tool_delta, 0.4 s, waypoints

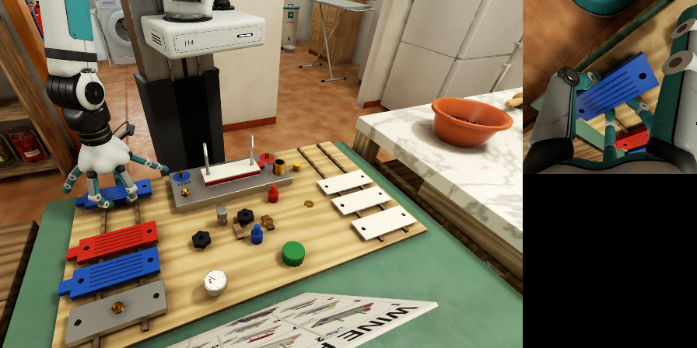R -330 448 472, 0 100 0, 38 0 -93, 56, tips 0 -35 147, 112 -36 130, 21 30 147, -21 30 146, -110 -36 131. Base. Camera 481, 2 63 78, 100 -3 0

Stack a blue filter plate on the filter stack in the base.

R500500496500500499483t500522490i489503509m490483492r511483492l510503508 B500500500
